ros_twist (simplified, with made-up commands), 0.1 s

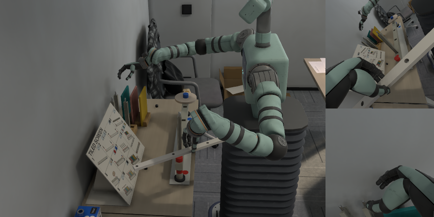R 682 -162 303, 40 75 -53, 88 -47 0, 39, tips 13 14 104, 18 65 105, 4 65 105. L 300 498 333, 0 0 -100, -54 84 0, 17, tips 12 -27 106, 18 -56 105, 4 -57 107. Base. Camera 252 1640 1146, 11 -86 -49, -99 -10 -4

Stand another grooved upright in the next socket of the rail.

right_twist: {linear: {x: 0.001, y: 0.007, z: 0.000}, angular: {x: 0.00, y: 0.00, z: 0.00}}
right_gripper: {position: 0.039}
right_thumb: {thumb_x: 0.000, thumb_y: 0.000, thumb_z: 0.000}
right_index: {index_x: 0.000, index_y: 0.000, index_z: 0.000}
right_middle: {middle_x: 0.000, middle_y: 0.000, middle_z: 0.000}
left_twist: {linear: {x: 0.003, y: 0.006, z: -0.004}, angular: {x: 0.00, y: 0.00, z: 0.00}}
left_gripper: {position: 0.003}
left_thumb: {thumb_x: 0.000, thumb_y: 0.000, thumb_z: 0.000}
left_index: {index_x: 0.000, index_y: 0.000, index_z: 0.000}
left_middle: {middle_x: 0.000, middle_y: 0.000, middle_z: 0.000}
cmd_vel: {linear: {x: -0.007, y: -0.019}, angular: {z: 0.05}}
